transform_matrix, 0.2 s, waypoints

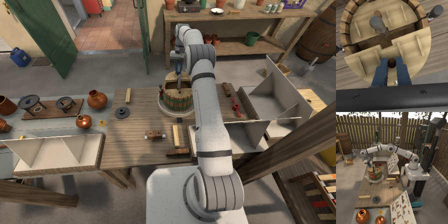R 725 19 249, -30 7 -95, 25 97 0, 14. Base. Head -5 53. Camera -2 144 819, 60 -5 -80, -8 -100 0
matrix: -0.920 0.247 -0.304 0.725 0.236 0.969 0.075 0.019 0.313 -0.003 -0.950 0.249; gripper: 0.014
base: 0.000 0.000 0.000
head: -0.081 0.929

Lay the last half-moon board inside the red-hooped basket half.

matrix: -0.921 0.247 -0.303 0.713 0.235 0.969 0.076 0.018 0.312 -0.001 -0.950 0.241; gripper: 0.000
base: 0.001 0.000 0.000
head: -0.084 0.928
